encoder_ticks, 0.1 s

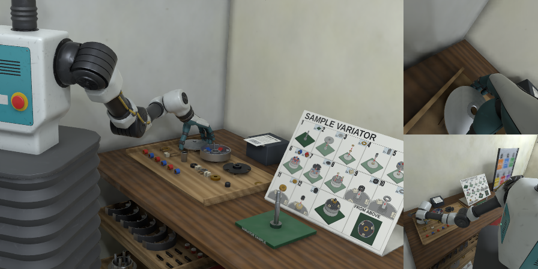R joints 44 -2 46 -25 -56 38, 677 -265 23, 4 -3 -100, 87 -49 5, 96, tips 15 -22 118, 21 99 125, 4 101 125, -12 101 122, -28 103 103. Torso joints 398. Base. Camera -1303 -839 761, 91 25 -32, 28 -96 4
2553,2027,2568,1767,1413,2477,96,15,-22,118,21,99,125,4,101,125,-12,101,122,-28,103,103,398,0,0,2048

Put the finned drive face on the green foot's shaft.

2553,2027,2569,1767,1412,2477,96,15,-21,118,21,101,125,4,96,125,-12,96,122,-28,102,103,398,0,0,2048
